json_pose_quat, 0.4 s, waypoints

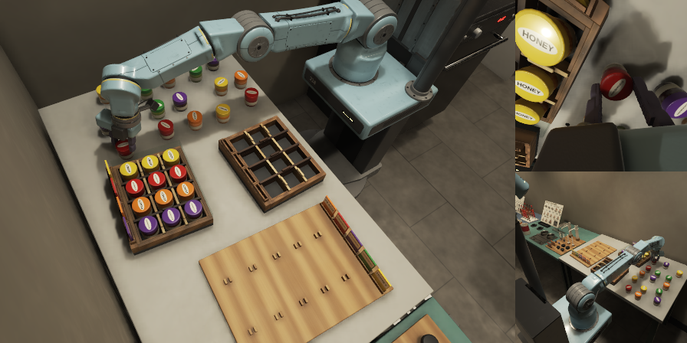R 811 -55 49, 14 11 -98, 59 -81 0, 41. Base. Camera 914 581 861, -36 -41 -84, -83 55 9
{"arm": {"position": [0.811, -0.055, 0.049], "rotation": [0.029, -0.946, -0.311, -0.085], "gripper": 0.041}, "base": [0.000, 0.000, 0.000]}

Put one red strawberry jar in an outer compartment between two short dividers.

{"arm": {"position": [0.812, -0.054, 0.093], "gripper": 0.031}}
